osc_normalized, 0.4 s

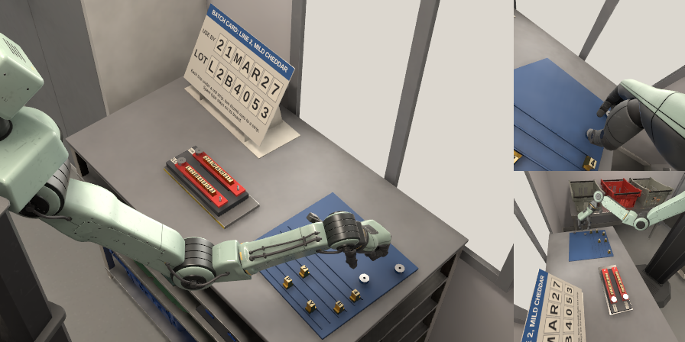R 479 -573 876, 0 1 -100, 91 -42 -1, 20, tips 19 29 149, 20 83 150, 8 53 90, -13 49 80. Camera -517 -743 2249, 62 28 -73, 42 -91 0

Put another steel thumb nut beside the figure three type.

[-0.043, -0.111, -0.167, 0.000, 0.000, 0.000, 0.66, 0.000, 0.000, 0.000, 0.000, 0.000, 0.000, 0.000, 0.000, 0.000, 0.000, 0.000, 0.000]
